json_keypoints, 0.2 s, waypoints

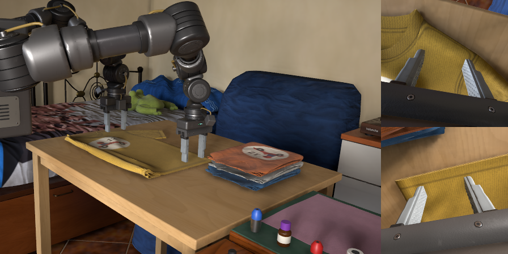R 595 -248 805, 0 -1 -100, -100 -4 0, 60. L 568 167 805, 0 0 -100, 100 4 0, 60. Base. Camera -205 -1117 1193, 65 72 -24, 75 -66 5
{"right": {"points": [594.7, -247.2, 924.8, 634.9, -246.3, 804.8, 555.0, -249.8, 804.7]}, "left": {"points": [567.9, 166.4, 925.2, 608.1, 168.1, 805.3, 528.2, 164.9, 805.1]}, "base": [0.0, 0.0, 0.000]}

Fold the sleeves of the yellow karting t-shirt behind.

{"right": {"points": [594.7, -247.1, 925.5, 635.0, -246.2, 805.6, 555.1, -249.6, 805.4]}, "left": {"points": [567.3, 166.5, 925.4, 607.8, 168.3, 805.6, 527.9, 165.1, 805.2]}, "base": [-0.1, 0.0, 0.000]}
